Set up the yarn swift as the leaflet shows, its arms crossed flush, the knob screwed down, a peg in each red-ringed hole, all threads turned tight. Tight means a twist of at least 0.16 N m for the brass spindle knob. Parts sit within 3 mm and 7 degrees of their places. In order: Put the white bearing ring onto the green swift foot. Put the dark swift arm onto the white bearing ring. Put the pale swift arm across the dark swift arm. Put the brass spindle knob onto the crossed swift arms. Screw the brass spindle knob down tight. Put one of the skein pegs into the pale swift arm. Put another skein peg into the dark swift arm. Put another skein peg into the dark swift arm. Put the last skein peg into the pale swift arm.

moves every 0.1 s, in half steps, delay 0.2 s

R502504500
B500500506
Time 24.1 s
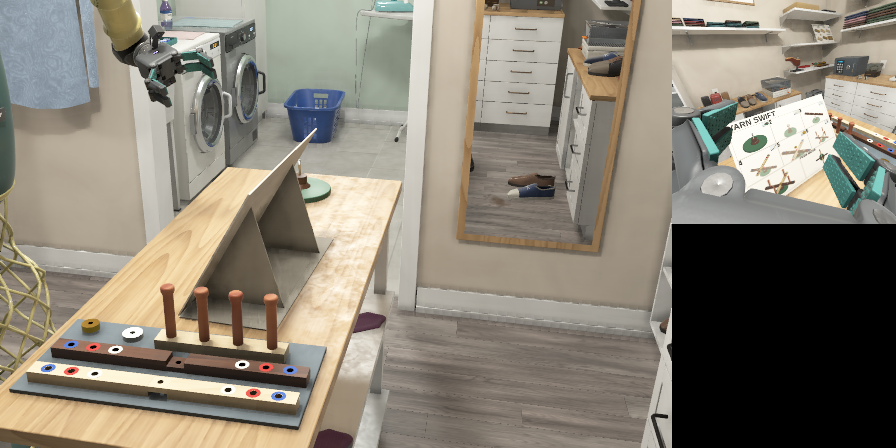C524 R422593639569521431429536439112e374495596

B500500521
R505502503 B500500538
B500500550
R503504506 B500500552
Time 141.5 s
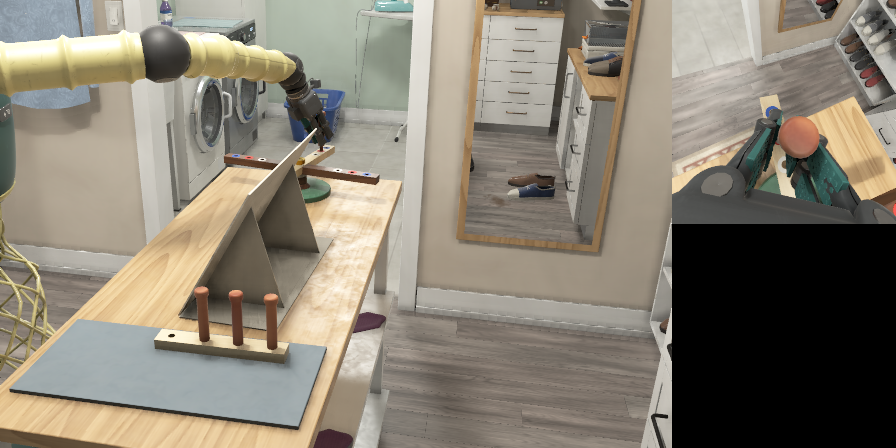C524 R491654749539587531563500422017e412577629

R502502494
R504502494
R508504496
R508504498
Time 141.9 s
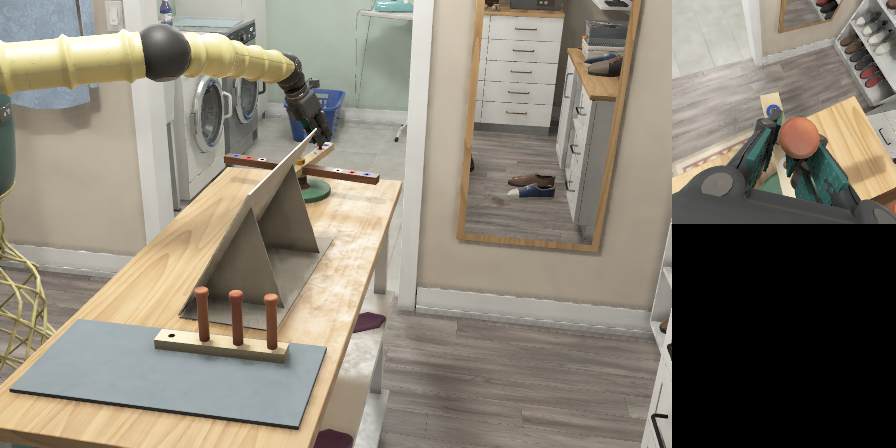C524 R490654748539586532563500422017e413577628

R506504502
R504504504
R500506504
R498508500
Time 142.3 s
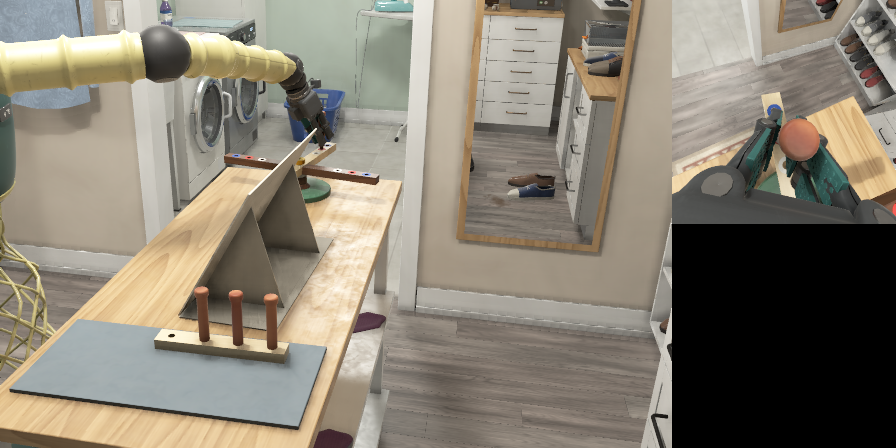C524 R491654748539587531563500422017e413577629

R500512498
R502516498
R502516500
R502514500
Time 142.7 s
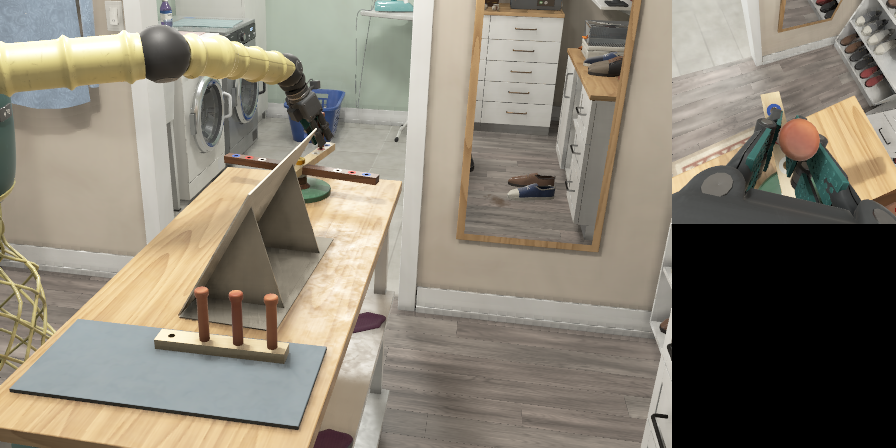C524 R491655748539586531563500422017e413578629

hold
hold
hold
R504504500500500500525
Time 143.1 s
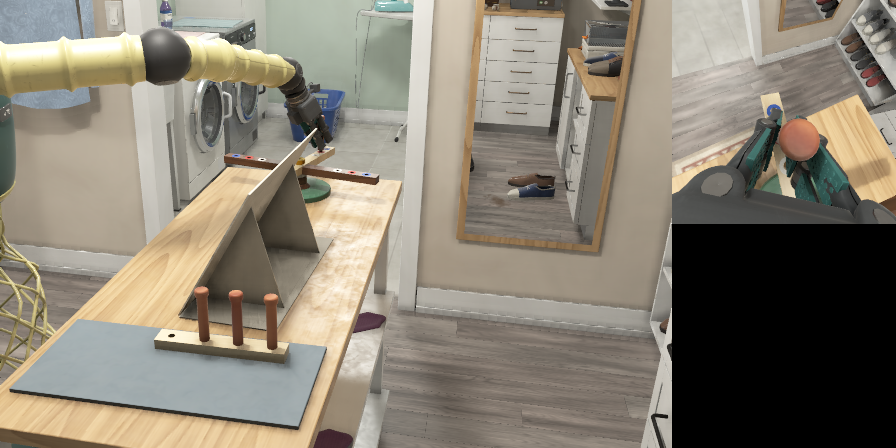C524 R491657748539586531563500422017e413579629

hold
hold
hold
hold
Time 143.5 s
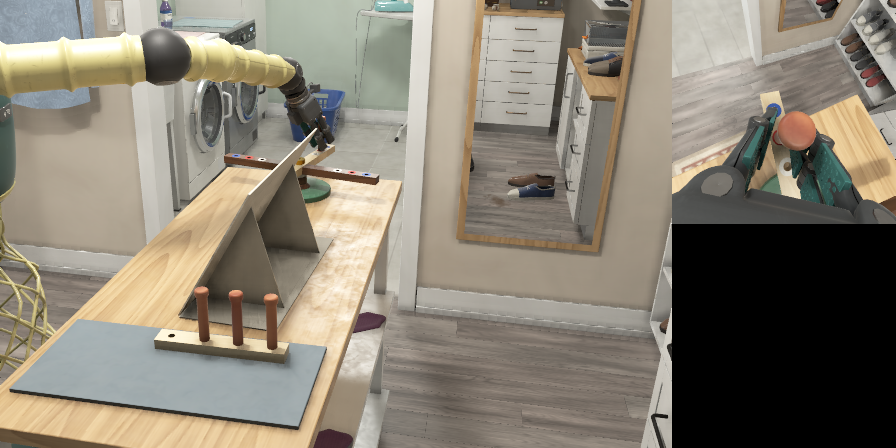C524 R491657748539586532562500422040e413579629

hold
hold
hold
hold
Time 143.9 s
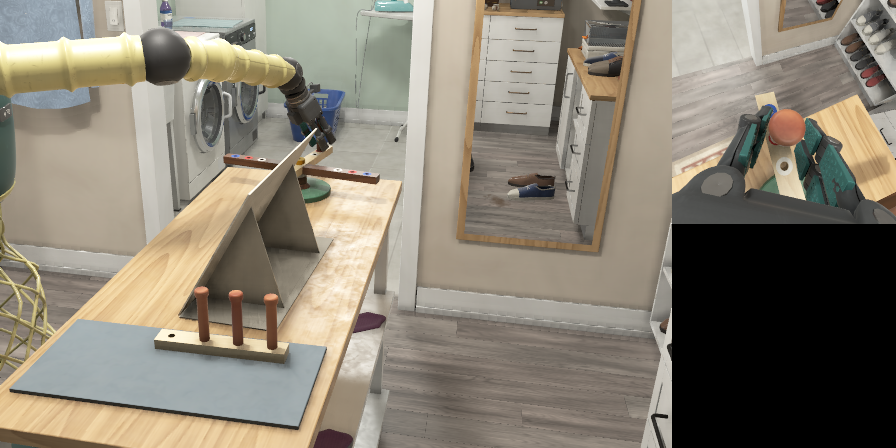C524 R491657748539586531562500422042e413579629

hold
hold
hold
hold
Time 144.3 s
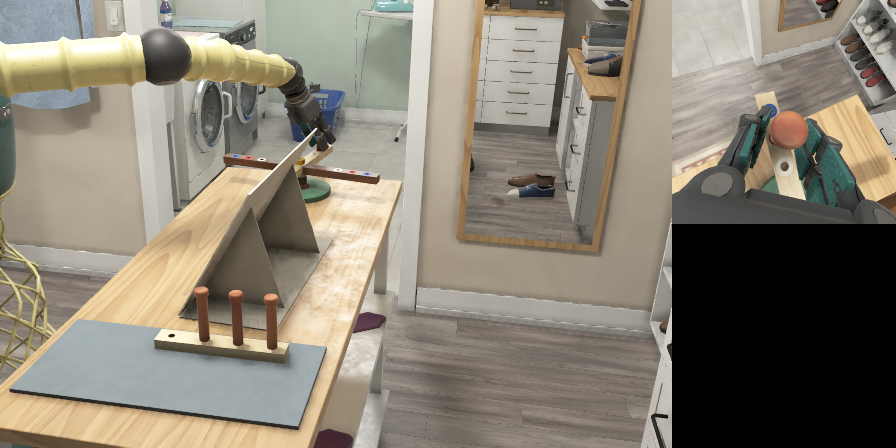C524 R491657748539586531562500422042e413579629

hold
hold
hold
hold
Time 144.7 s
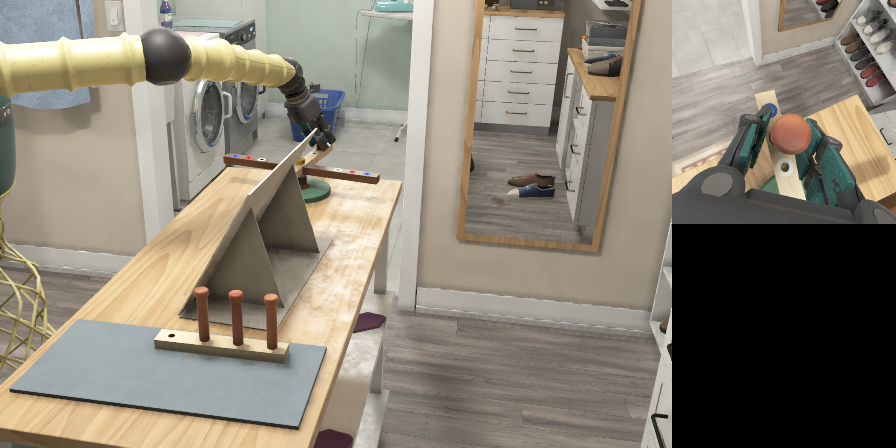C524 R491657748539586531563500422042e413579629

hold
hold
hold
R484492485500500500495
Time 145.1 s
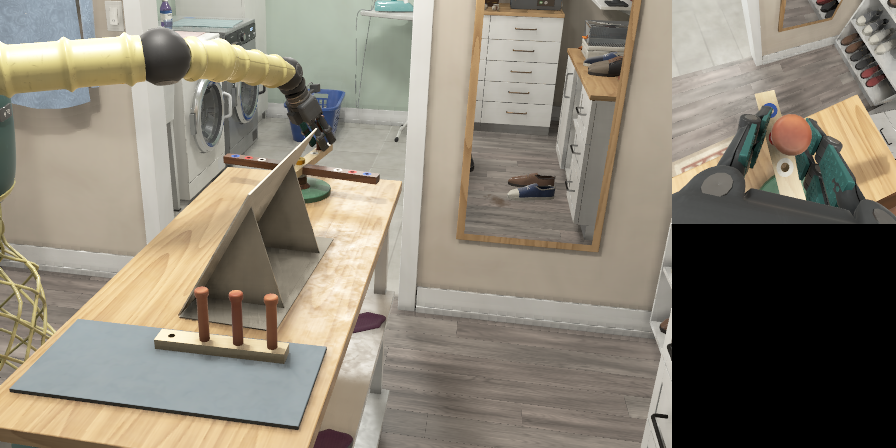C524 R491657748539586531562500422042e413579629

R467478469
R452470448
R440470436
R436474428500504502500
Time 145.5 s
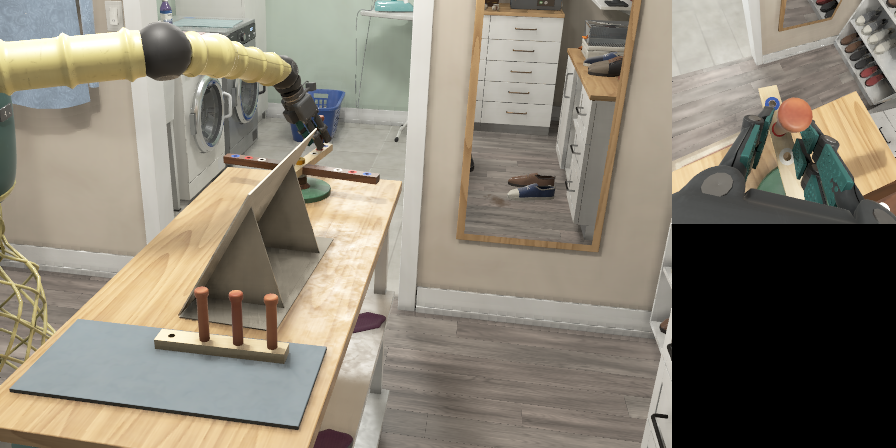C524 R487655745540586531562500422037e414574624

R436480422498512504500
R437484418498514504500
R437486416500514502500
R437488414500514502500
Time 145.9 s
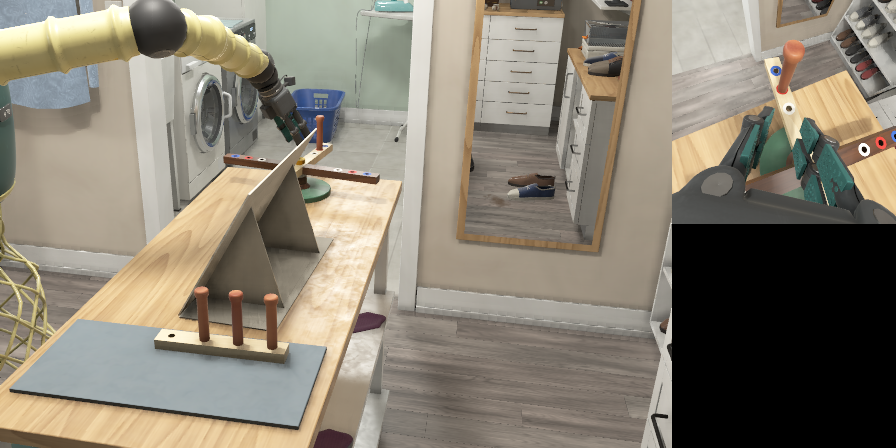C524 R471648728541586529558500418037e416555602

R439490414498514504500
R441492414498512504500
R443492412498512502500
R447494408498512502500
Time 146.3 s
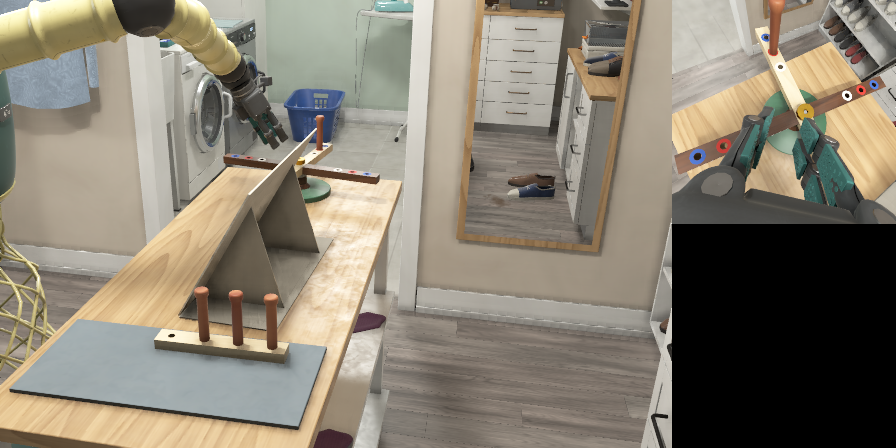C524 R456644710544586525549500413037e414544586

R451496404500512502500
R457500403500512502500
R461502401498512502500
R465502399498512502500
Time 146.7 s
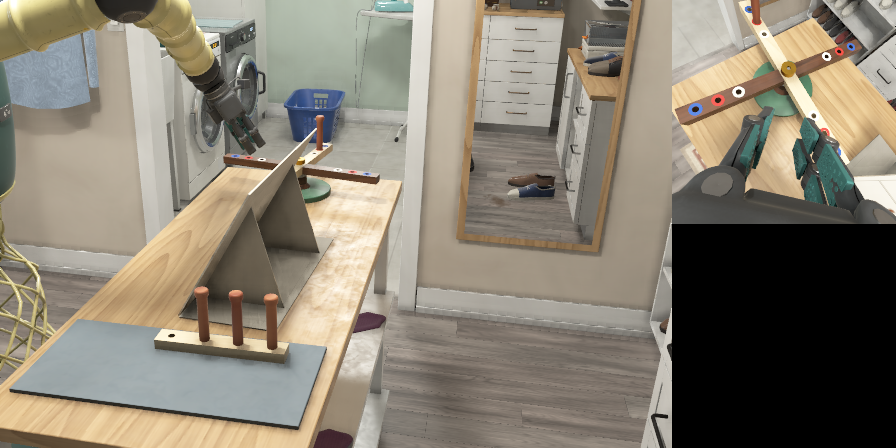C524 R446643692546586522543500409037e411539574

R469504397498514502500
R473506395498514502500
R477508395498516502500e471492413
R479508395500518502500
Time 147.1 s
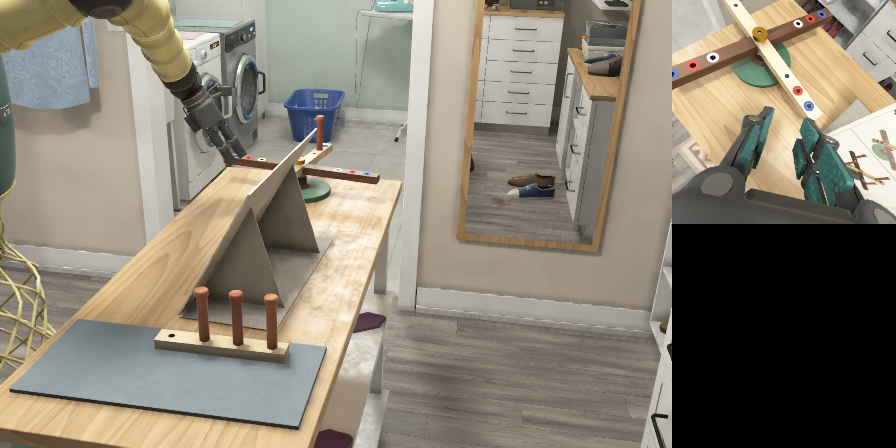C524 R437642670547586517534500406037e406535556

R481510393500516502500
R483512393498516502500
R485512393498516502500
R489512394498516502500
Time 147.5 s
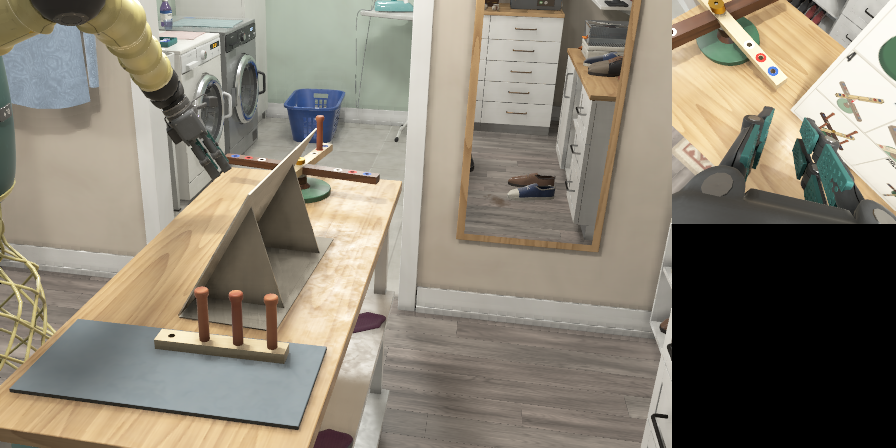C524 R431644644548587511522501402037e397535532

R489512396498514500500
R491514394498514500500
R493514394498514502500
R495514396500514502500e429520406
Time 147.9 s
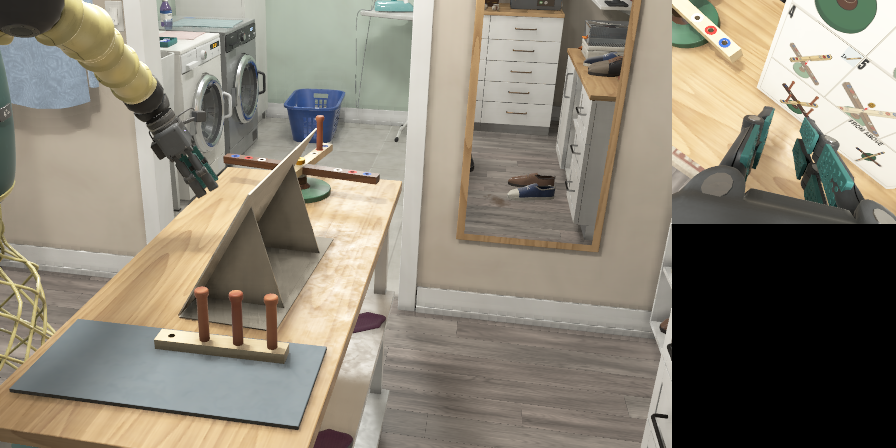C524 R427646621549587506511501401037e385537512

R495516396500514500500e425526410
R495516396498516500500e423524415
R495514398498516502500e417524417
R497514398498516502500e411530417
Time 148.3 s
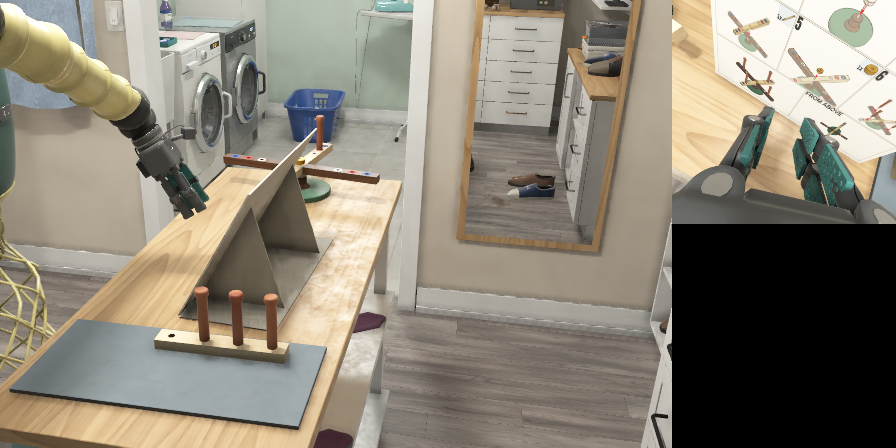C524 R426648600549587502502501400037e374541497

R497514396498518500500
R497516396498520500500
R499516396498520500500
R503516396498514500500
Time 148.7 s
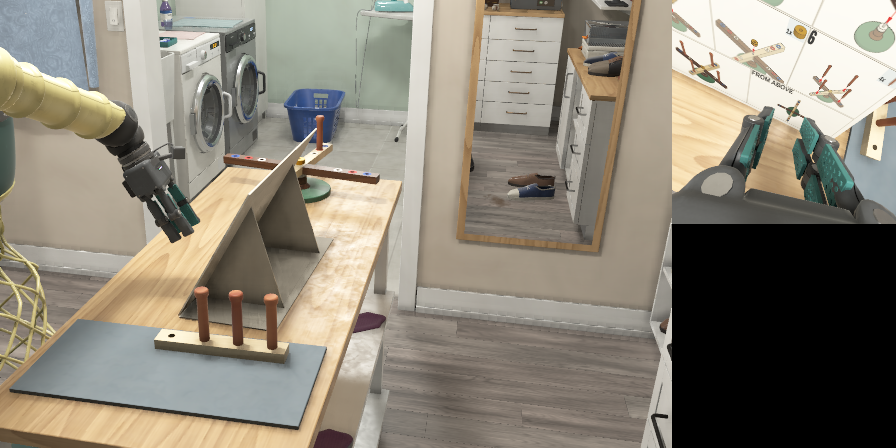C524 R424650577549587496490501401037e356548481

R503518396498510502500
R505518396498508502500
R511518398498508500500
R523524407498510500500
